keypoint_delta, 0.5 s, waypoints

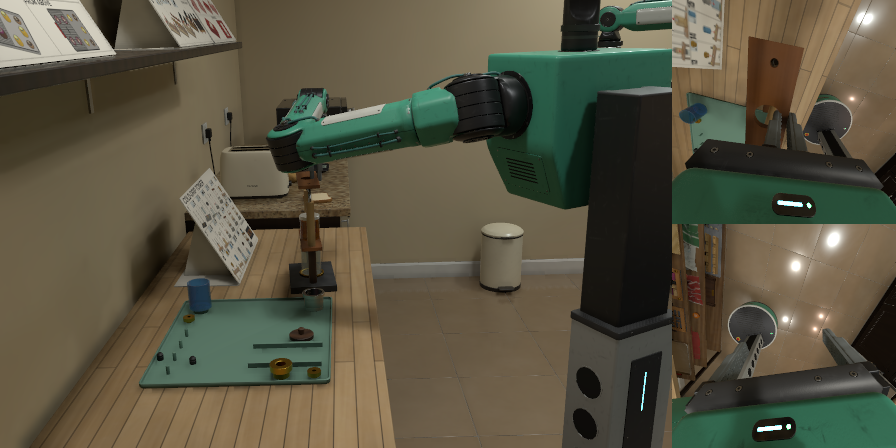R 754 206 1880, 0 100 0, 90 0 44, 110. L -68 395 1799, 0 100 -1, 100 0 10, 9. Camera 1555, -1 29 96, 100 3 0

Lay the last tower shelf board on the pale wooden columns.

R500500500500500500500500500 L500512500492500500510500501
